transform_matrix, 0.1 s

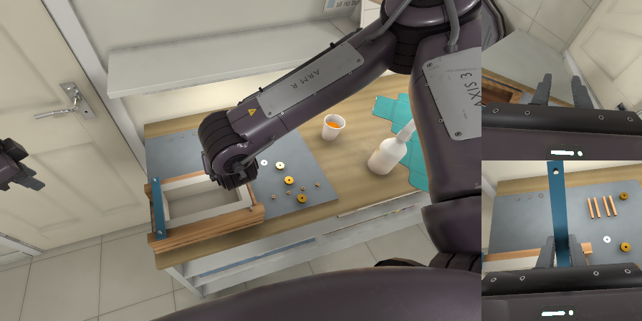R 502 -82 176, 72 -4 -69, -4 -100 2, 21. L 527 361 200, 17 0 -99, 85 51 14, 32. Base. Head -16 54. Camera 127 -18 660, 56 -16 -81, -28 -96 0
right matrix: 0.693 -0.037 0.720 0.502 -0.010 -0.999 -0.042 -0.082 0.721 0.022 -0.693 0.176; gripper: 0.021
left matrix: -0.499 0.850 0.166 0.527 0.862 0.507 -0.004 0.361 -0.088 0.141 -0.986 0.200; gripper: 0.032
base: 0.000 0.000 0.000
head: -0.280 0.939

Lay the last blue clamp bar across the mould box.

right matrix: 0.785 -0.025 0.619 0.468 -0.005 -0.999 -0.035 -0.106 0.620 0.024 -0.784 0.162; gripper: 0.000
left matrix: -0.499 0.850 0.167 0.527 0.862 0.507 -0.003 0.360 -0.087 0.142 -0.986 0.200
